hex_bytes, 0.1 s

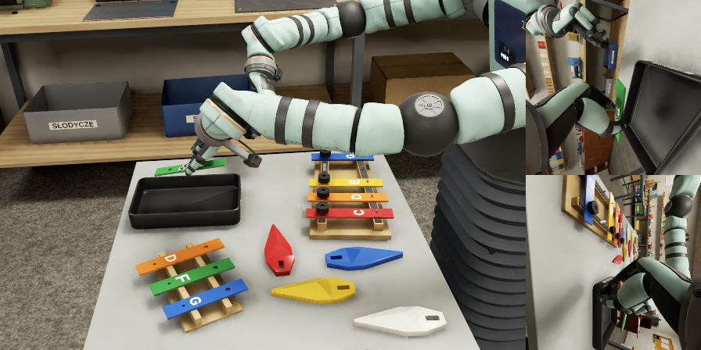R -42 506 1008, -50 82 -30, 51 0 -86, 8, tips 13 24 104, 13 53 105, 5 37 53. L -147 503 872, -58 82 4, -7 -1 -100, 11, tips 13 -23 104, 13 -56 105, 5 -37 53. Camera 1395, -2 52 86, 100 4 0

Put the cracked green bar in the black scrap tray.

7F98017FA800800800FFF80080080080080080080080080081E7FF82C800800800FFF800800800800800800800800800
